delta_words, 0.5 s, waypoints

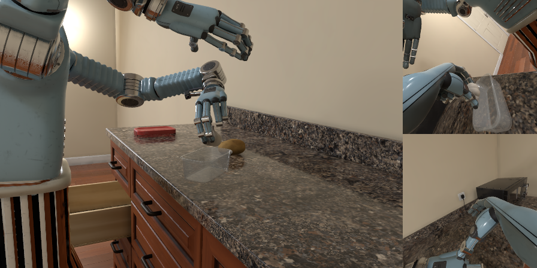R 42 -53 821, 29 65 70, 92 2 -40, 108, tips 16 23 126, 25 155 127, 7 155 127, -11 156 122, -28 156 103. L 28 172 876, 21 96 -19, 20 15 97, 51, tips 16 -56 128, 26 -123 127, 7 -124 127, -10 -64 58, -22 -62 51. Camera 1182, 0 19 98, 100 -3 0

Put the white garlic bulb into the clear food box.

R right 0 L left 8 near 8 tipnear 1 cw 3 tipleft 1 close 15t500493500i499503500m500507499r500500500l501500500
